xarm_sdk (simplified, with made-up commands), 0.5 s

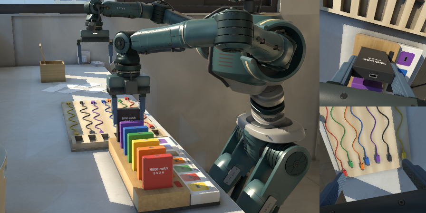R 495 -387 187, 0 11 -99, 100 2 1, 110. L 473 202 109, 1 0 -100, -100 -2 -1, 62. Base. Camera 676 1311 431, -25 -94 -25, -97 25 1
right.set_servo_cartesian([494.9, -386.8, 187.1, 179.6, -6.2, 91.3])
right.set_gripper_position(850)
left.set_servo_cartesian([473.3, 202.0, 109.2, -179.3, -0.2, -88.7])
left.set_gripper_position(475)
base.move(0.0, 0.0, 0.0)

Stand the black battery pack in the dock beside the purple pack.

right.set_servo_cartesian([496.4, -386.5, 186.9, 179.7, -6.2, 91.3])
left.set_servo_cartesian([473.4, 202.2, 69.0, -179.7, -0.3, -88.7])
left.set_gripper_position(399)
